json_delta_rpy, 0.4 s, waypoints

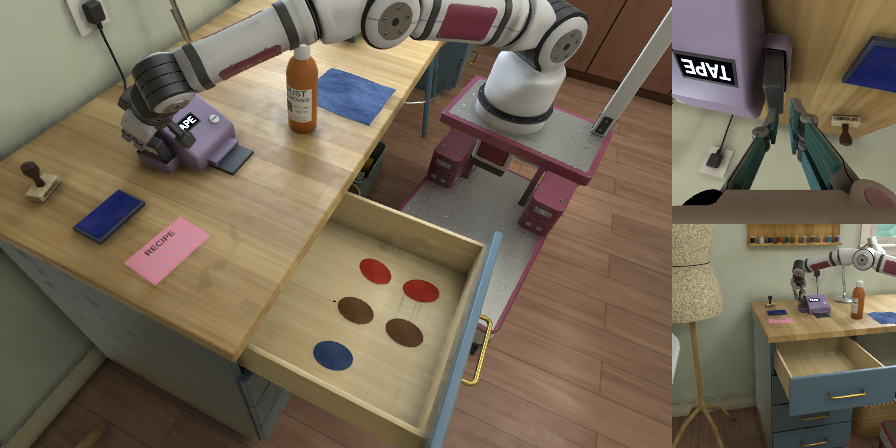R 880 -541 308, -4 -65 -76, 96 18 -21, 14. Camera 1197 125 856, -53 -33 -78, -58 81 5

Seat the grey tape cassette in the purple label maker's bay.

{"arm": {"position": {"x": -15.5, "y": -3.7, "z": -2.4}, "rotation": {"roll": 0.5, "pitch": -5.5, "yaw": 0.0}, "grip": 0.08}}
